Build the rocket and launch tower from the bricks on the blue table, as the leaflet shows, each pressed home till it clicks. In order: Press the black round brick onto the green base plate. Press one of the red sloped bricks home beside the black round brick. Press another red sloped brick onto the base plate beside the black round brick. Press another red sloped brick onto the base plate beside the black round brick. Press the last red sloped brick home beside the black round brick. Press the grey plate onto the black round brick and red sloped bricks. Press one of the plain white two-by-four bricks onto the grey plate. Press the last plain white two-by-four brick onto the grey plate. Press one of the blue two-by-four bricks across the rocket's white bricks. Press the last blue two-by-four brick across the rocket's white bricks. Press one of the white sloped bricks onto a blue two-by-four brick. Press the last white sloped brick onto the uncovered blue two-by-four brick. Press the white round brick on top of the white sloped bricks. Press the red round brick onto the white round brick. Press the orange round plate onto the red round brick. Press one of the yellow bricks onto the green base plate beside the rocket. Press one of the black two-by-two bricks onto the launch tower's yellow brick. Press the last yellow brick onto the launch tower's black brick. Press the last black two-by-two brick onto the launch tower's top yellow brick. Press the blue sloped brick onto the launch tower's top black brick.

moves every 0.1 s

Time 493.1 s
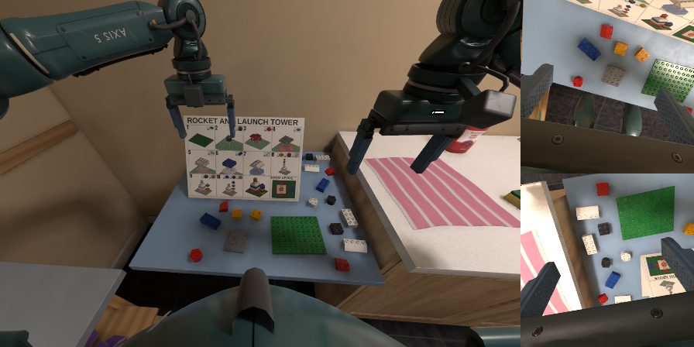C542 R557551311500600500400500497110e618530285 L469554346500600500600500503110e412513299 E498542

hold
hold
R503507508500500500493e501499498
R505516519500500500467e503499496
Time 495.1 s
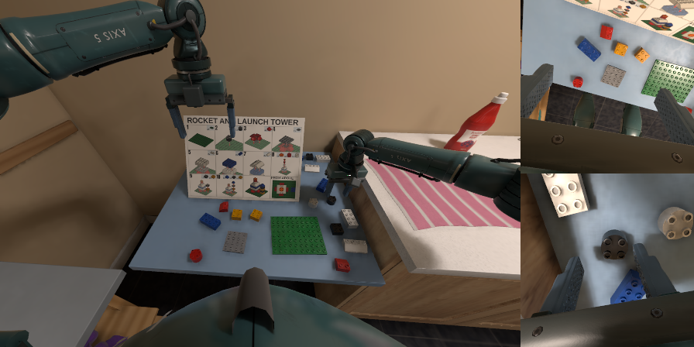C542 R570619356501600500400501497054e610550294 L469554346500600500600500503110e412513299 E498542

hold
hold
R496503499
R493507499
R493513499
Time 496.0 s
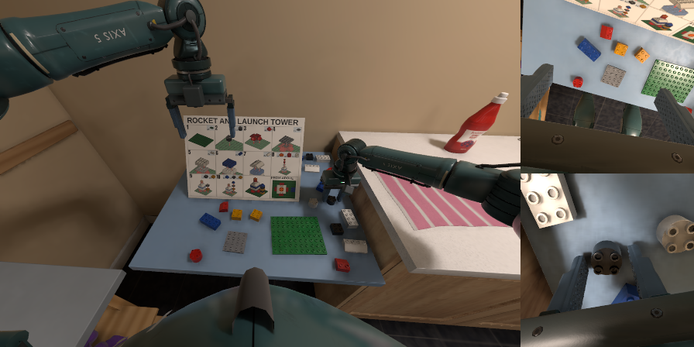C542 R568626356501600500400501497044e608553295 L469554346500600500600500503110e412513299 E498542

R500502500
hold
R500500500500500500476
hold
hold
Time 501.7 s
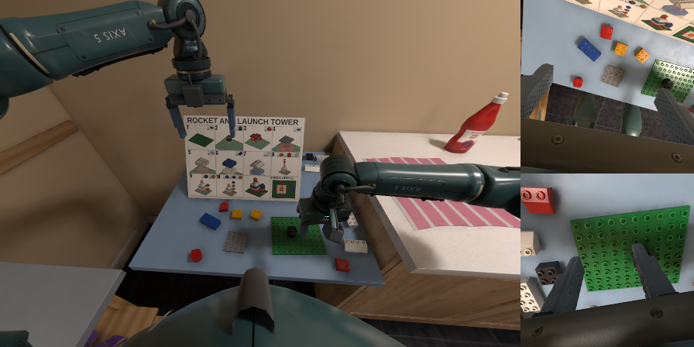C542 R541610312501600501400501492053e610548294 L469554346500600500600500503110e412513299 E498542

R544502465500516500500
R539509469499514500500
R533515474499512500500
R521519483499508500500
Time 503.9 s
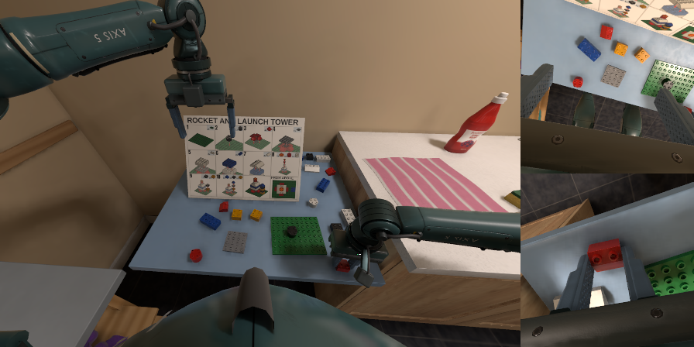C542 R558626300501600501401501515031e625552274 L469554346500600500600500503110e412513299 E498542

hold
hold
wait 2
R500489501500501500500e500493501
R498478502500504500500e502489501
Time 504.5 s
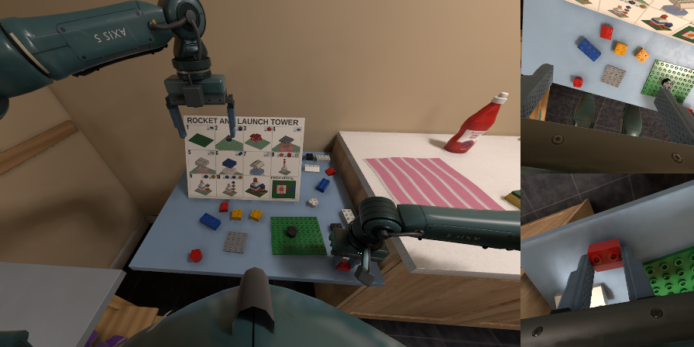C542 R558624300501600501401501516030e625552274 L469554346500600500600500503110e412513299 E498542

R494473506500512500500
R489476512499521500500
R485483517499528500500
R482491518500531500500
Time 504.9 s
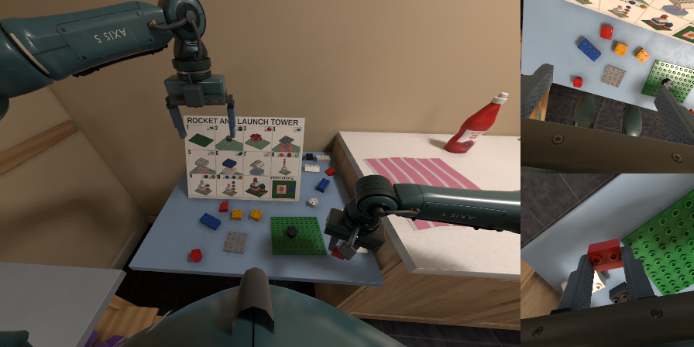C542 R553615305501600500411501547030e623549279 L469554346500600500600500503110e412513299 E498542

R481496519501533500500
R481499519500533500500
R482500519500533500500e482503521
R482501519500533500500
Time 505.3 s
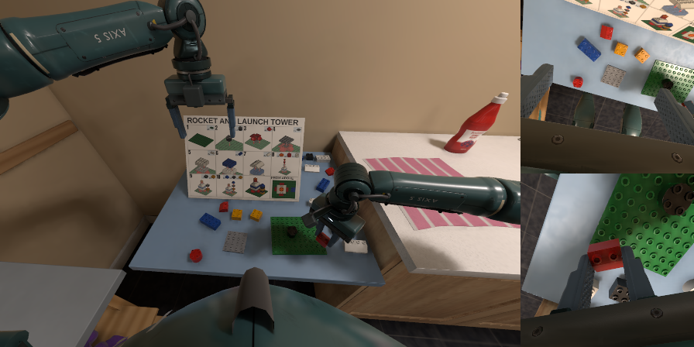C542 R547614312501600500438501578030e616551288 L469554346500600500600500503110e412513299 E498542

R481502519501534500500
R481505518500533500500
R483508518500531501500
R486511516501527501500
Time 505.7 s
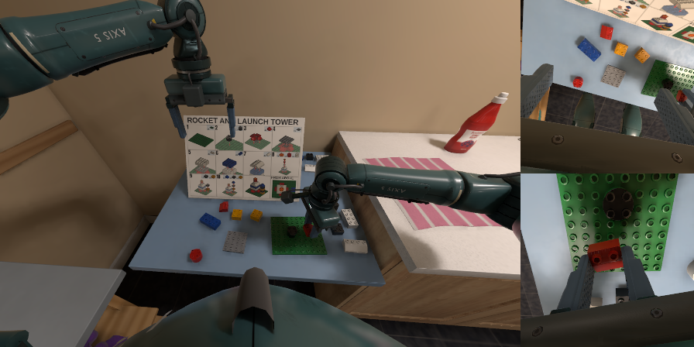C542 R538617321501600500485500599030e608554295 L469554346500600500600500503110e412513298 E498542

R490514511501519500500
R493515506500511500500
R497511502
hold
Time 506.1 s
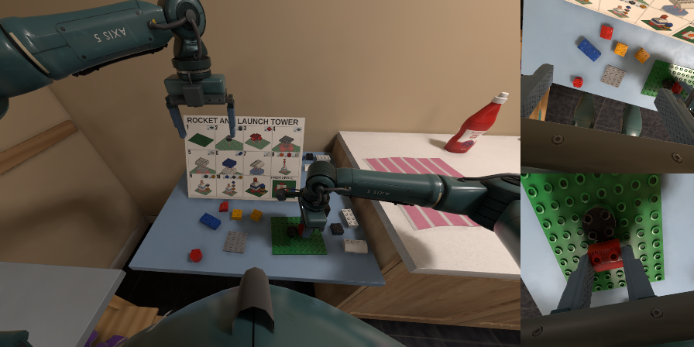C542 R536622323501600500499500600030e605558297 L469554346500600500600500503110e412513298 E498542

R501500500501500500500
hold
hold
R498501500
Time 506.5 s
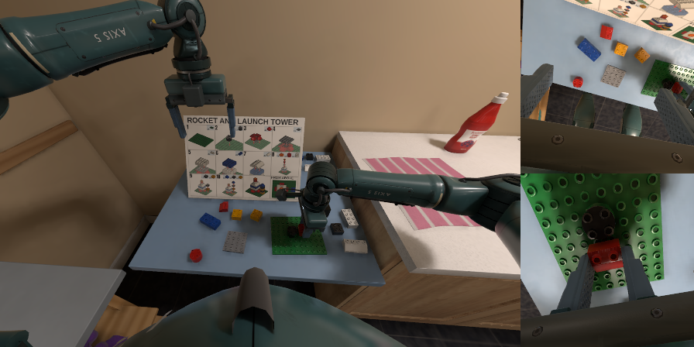C542 R536621323501600501499499600030e605557296 L469554346500600500600500503110e412513299 E498542

R496503500
R496504500500501499500
R498505500
R500506500500500500500
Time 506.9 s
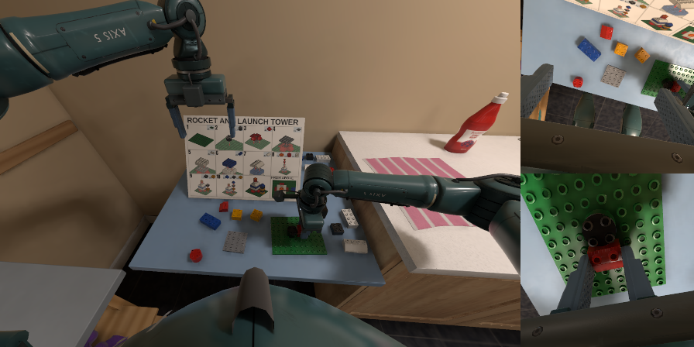C542 R535623323502600501500499600030e603558297 L469554346500600500600500503110e412513299 E498542

R500507500
R500507500
R500509500
R500511499
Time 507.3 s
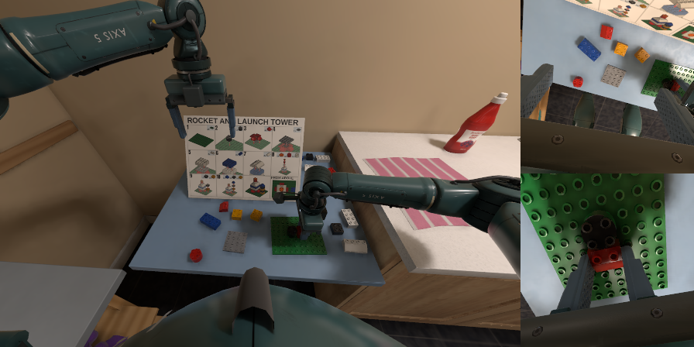C542 R535625323501600501500499600030e603559297 L469554346500600500600500503110e412513299 E498542

R500511499
R500507499
R500502500
R500501500
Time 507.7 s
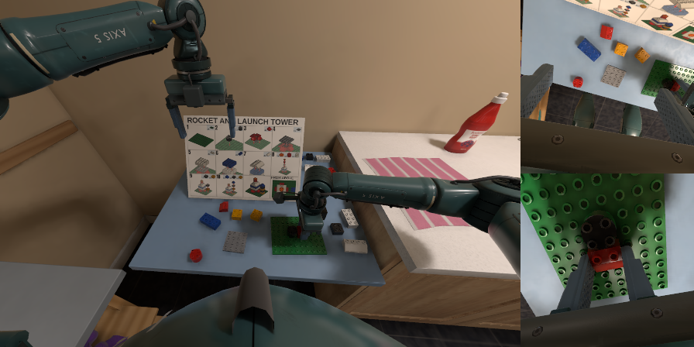C542 R535625323501600501500499600030e603559297 L469554346500600500600500503110e412513299 E498542

hold
hold
hold
R500500500500500500515
R500500500500500500512
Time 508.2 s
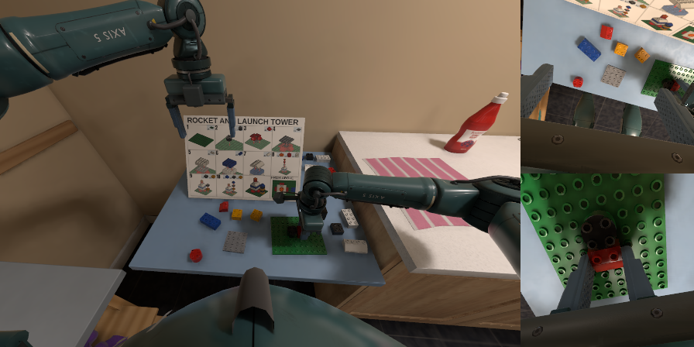C542 R535625323501600501500499600030e603559297 L469554346500600500600500503110e412513299 E498542

hold
hold
R500499500
R500491500
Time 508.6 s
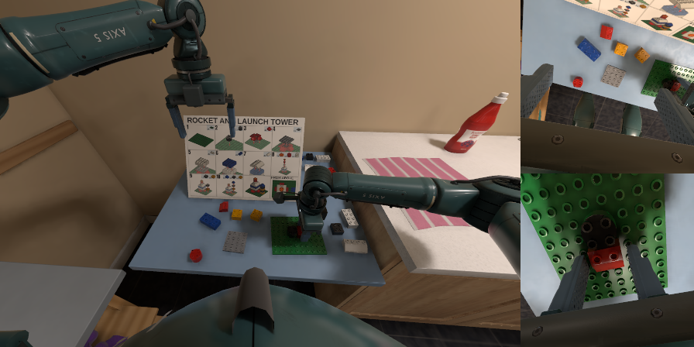C542 R535624323501600501500499600042e603559297 L469554346500600500600500503110e412513299 E498542

R498481501
R493472502
R485469504500501500500
R471477507500502500500e475490519
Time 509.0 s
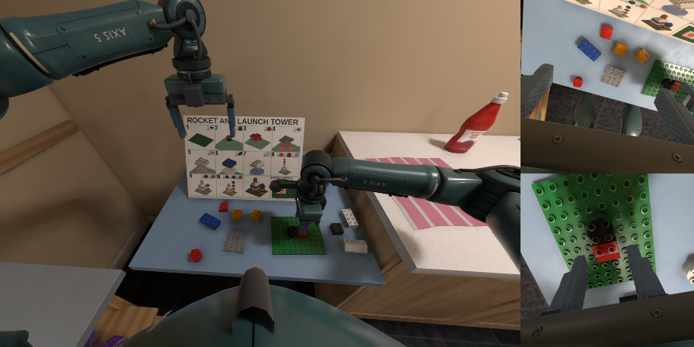C542 R530613324501600501501499600042e602555299 L469554346500600500600500503110e412513299 E498542

R459490510500503500500
R456499511499504500500
R460503510
R470504508500502500500
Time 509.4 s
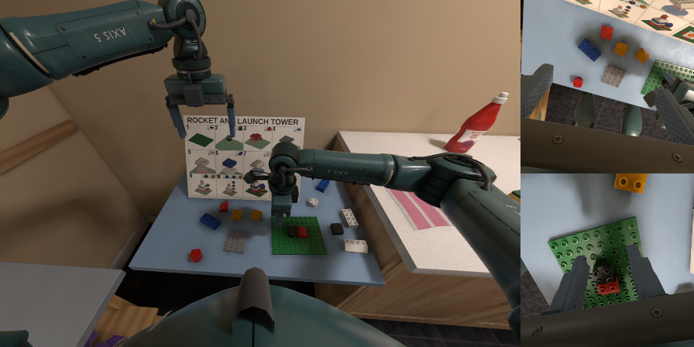C542 R513612328501600500505500600042e586555308 L469554346500600500600500503110e412513299 E498542

R479503505501502500500
R489502503
hold
hold
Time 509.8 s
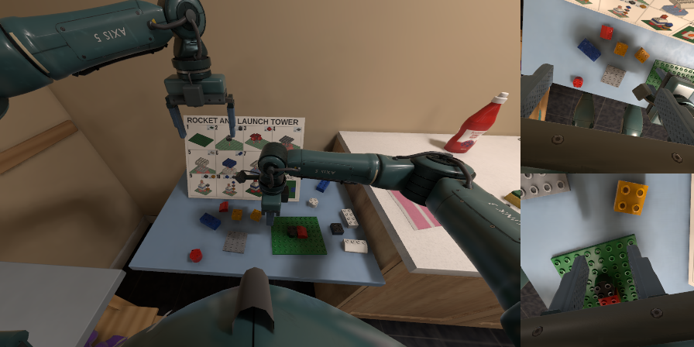C542 R509613330501600501507499600042e580556310 L469554346500600500600500503110e412513299 E498542

hold
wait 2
B503496507
B508489518
B515481531
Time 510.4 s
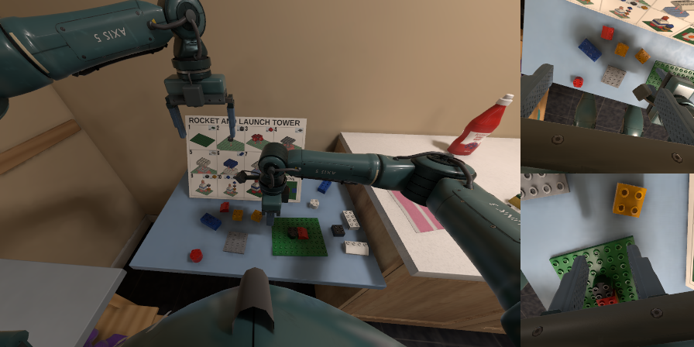C542 R509613330501600501507499600042e581556310 L469554346500600500600500503110e412513299 E498542

B521474541
B526470549
B528468553
B527469552
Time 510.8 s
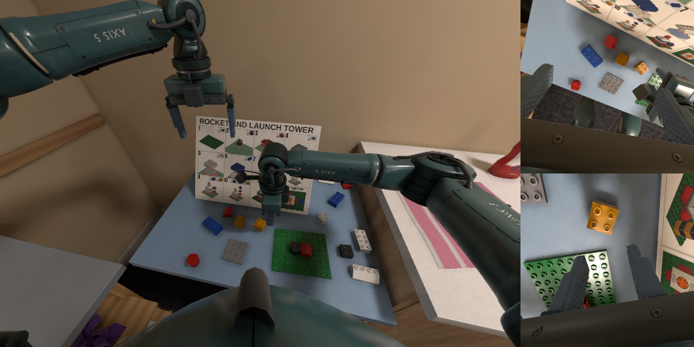C542 R509613330501600501507499600042e581556310 L469554346500600500600500503110e412513299 E498542

B524471548
B520476540
B515483529
B508491516
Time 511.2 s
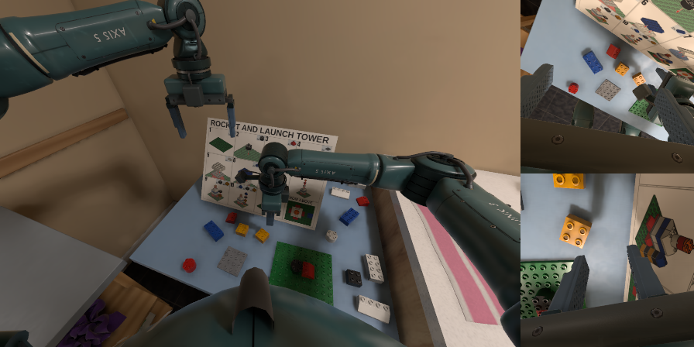C542 R509613329501600500507499600042e580556309 L469554346500600500600500503110e412513298 E498542

hold
hold
hold
hold
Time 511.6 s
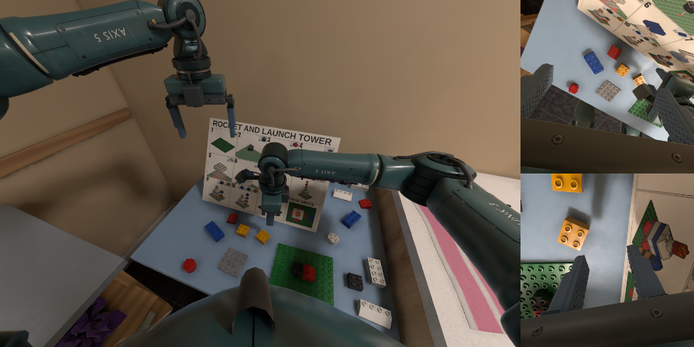C542 R509613330501600501507499600042e581556310 L469554346500600500600500503110e412513299 E498542

hold
hold
R491499502500501500503 L492497505
R481498504500503500510 L482494511
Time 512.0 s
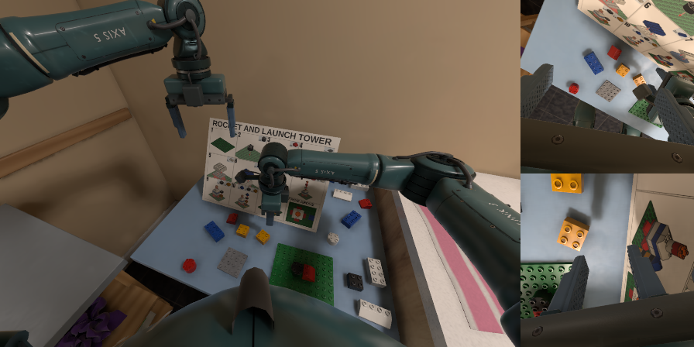C542 R508613330501600501507499600045e579556310 L468554347500600500600500503110e411513299 E498542

R468496507500505500500 L470491518
R461495509500506500500 L464489521
R455495510500506500500 L463487523
R453498510500507500500 L464488522500500501500
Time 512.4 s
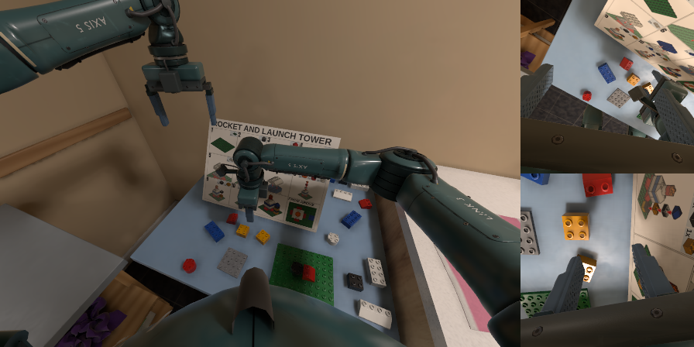C542 R496612333501600500514500599052e564555313 L457550354500600500600500503110e409513297 E498542

R457505509500506500500 L471491518
R465514508501505501505 L480494512
R479519505501503501500 L490496506
R491518502501501500497
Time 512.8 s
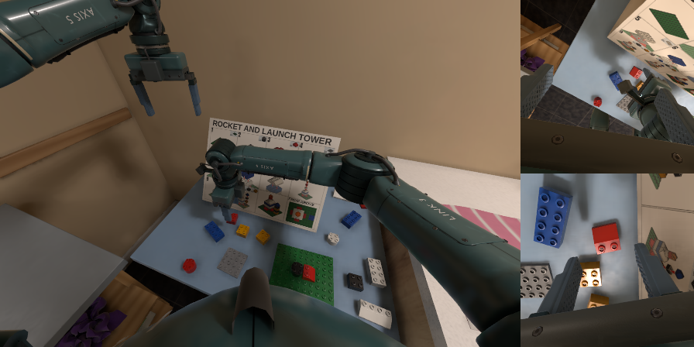C542 R479615336501600500522500598057e549557312 L446546360500600500600500503110e410513297 E498542

R498511501500500500500
hold
hold
hold
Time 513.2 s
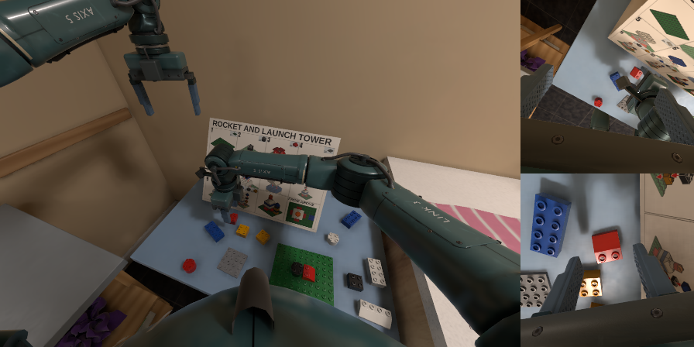C542 R478619336501600500522500597054e548558312 L445546360500600500600500503110e410513297 E498542

hold
hold
R501511500
R501521500500501500490
R501521500
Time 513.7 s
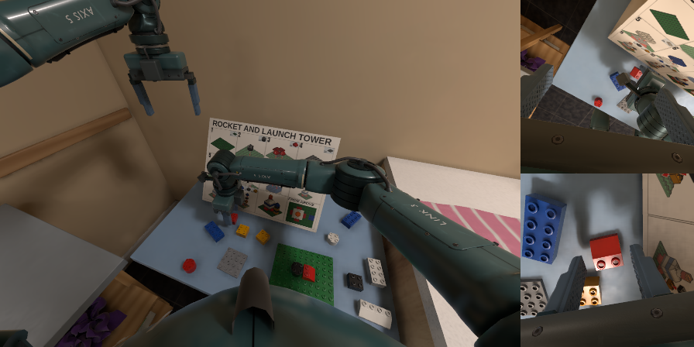C542 R478624336501600500523500597045e548560311 L445546360499600500600500503110e410513297 E498542

R499513500
R500506500 L500500500
R500502500
hold
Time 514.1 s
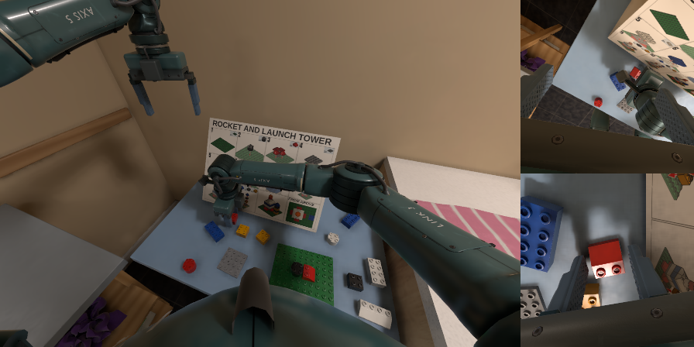C542 R478626336501600500523500597044e547562311 L445546360500600500600500503110e410513297 E498542

R500500500500500500476
hold
hold
hold
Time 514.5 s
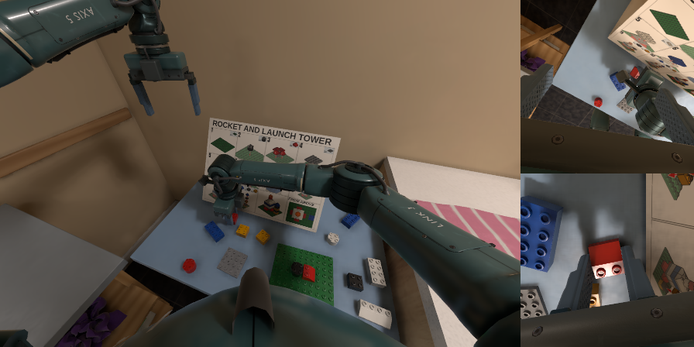C542 R478626336501600500523500597031e547562311 L445546360500600500600500503110e410513297 E498542

hold
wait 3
R501489500
R503478497
R511471489
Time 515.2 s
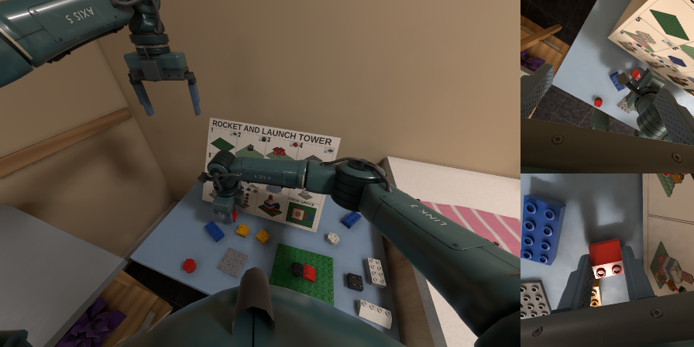C542 R479622336501600500523500597030e548560311 L445546360500600500600500503110e410513297 E498542

R521472479
R532479470500501500500
R539488463500502500500
R543496459
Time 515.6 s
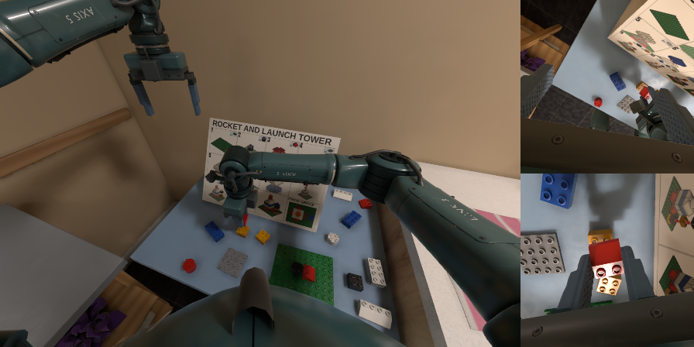C542 R490613325500600501524499597030e564557313 L445546360500600500600500503110e410513297 E498542

R543501458499502499500
R543504458
R542506459499502499500
R538511463
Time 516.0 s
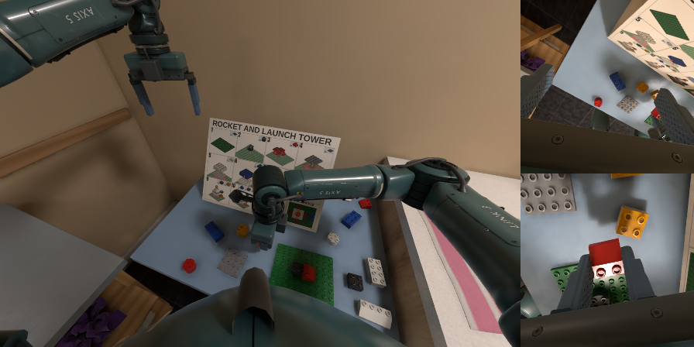C542 R508614308501600502527498596030e582558309 L445546360500600500600500503110e410513297 E498542

R532516469
R521519479
R511518489499501500500
R504511496
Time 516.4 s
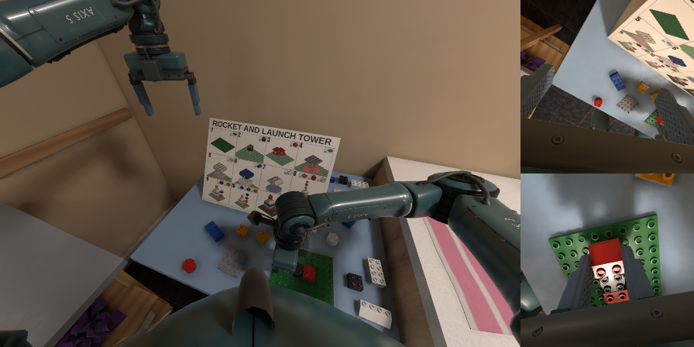C542 R517620299501600501527499596030e591562304 L445546360500600500600500503110e410513297 E498542

hold
hold
hold
R502502499
R504503498
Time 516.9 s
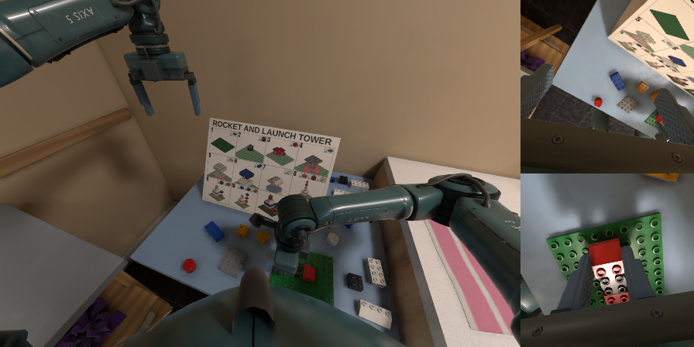C542 R518622299501600501528499596030e592563303 L445546360500600500600500503110e410513297 E498542

R503504499
R501505500
R500506500
R500506500
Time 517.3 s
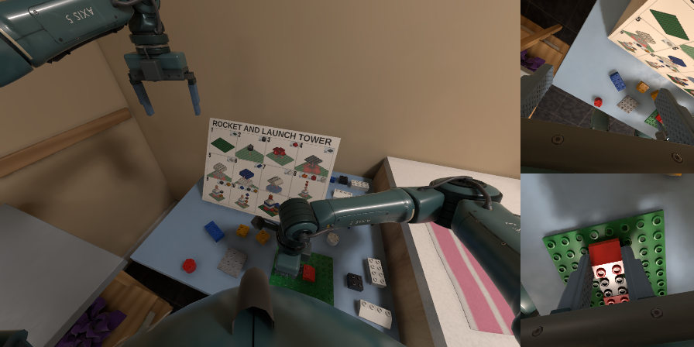C542 R519624298501600501528499596030e592564302 L445546360500600500600500503110e410513297 E498542

R500506500
R500509499
R501512499
R501511499
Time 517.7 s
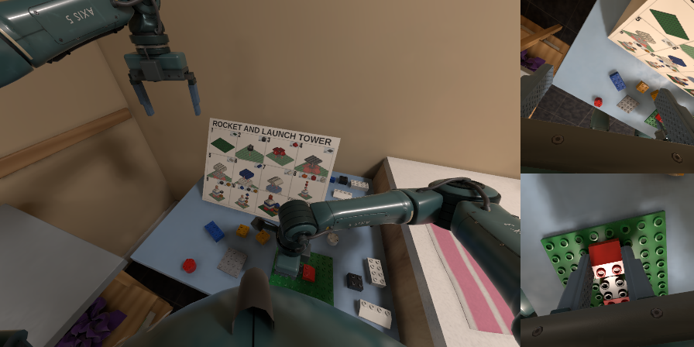C542 R519625298501600501528499596030e592564303 L445546360500600500600500503110e410513298 E498542

R501507499
R500502500
R500501500
hold
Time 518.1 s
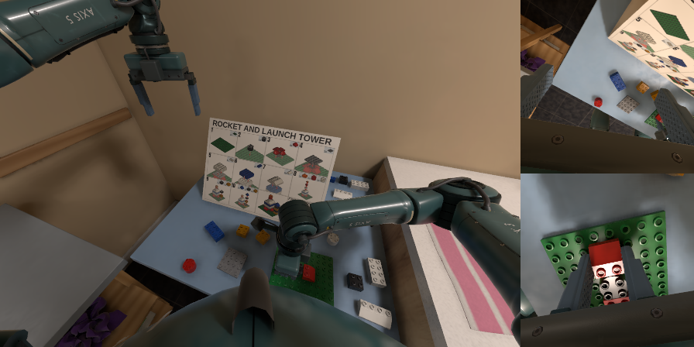C542 R519625298501600501528499596030e592564302 L445546360500600500600500503110e410513297 E498542

hold
hold
R500501500500500500514
R500501500500500500512
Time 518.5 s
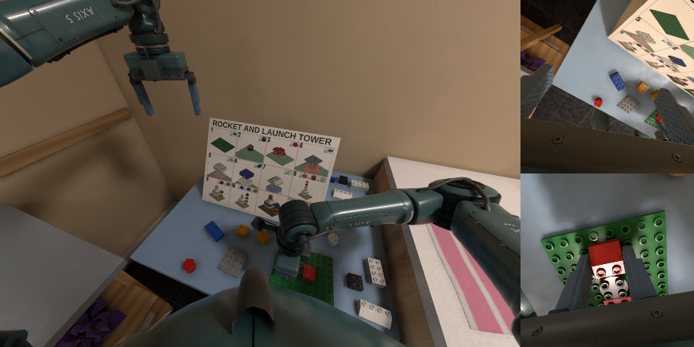C542 R519625298501600501528499596037e592564302 L445546360500600500600500503110e410513297 E498542

hold
hold
R500498500
R502488501
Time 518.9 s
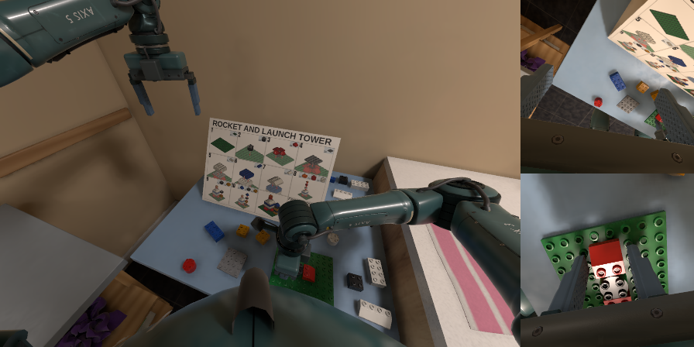C542 R519625298501600501528499596042e592564302 L445546360500600500600500503110e410513297 E498542

R506477503
R518469509500499500504
R532468515500497500505
R544472522500496500500
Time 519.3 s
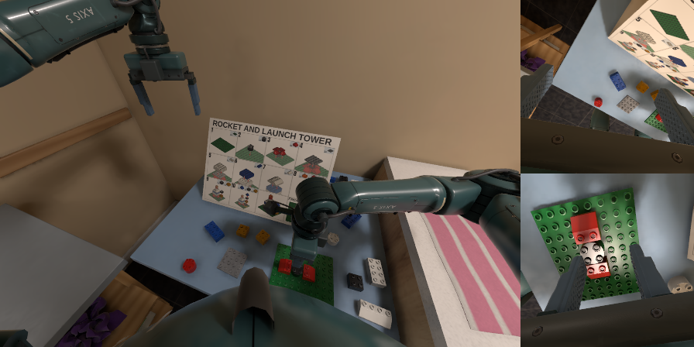C542 R528612303501600501525499597047e600557300 L445546360500600500600500503110e410513297 E498542

R552478527500496500504
R555483531500496500500
R556486533500496499500
R556488534500496499500
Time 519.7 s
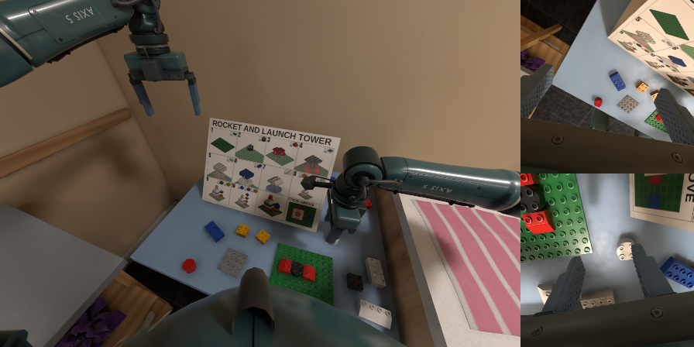C542 R551605315501600501520499598051e617549286 L445546360500600500600500503110e410513297 E498542

R556490535500496499500
R555491536500496500500
R554492538500497500506
R553494539500497499500
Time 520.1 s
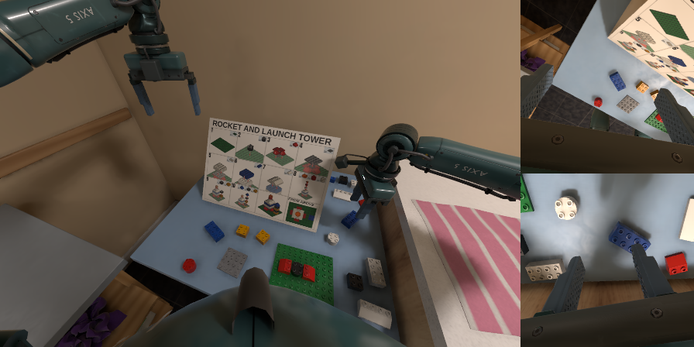C542 R574601331500600500515500599051e625546277 L445546360500600500600500503110e410513297 E498542

R552498540500497499500
R550506541500497499500e498497504
R546516539500497499500
R536529532501497499497
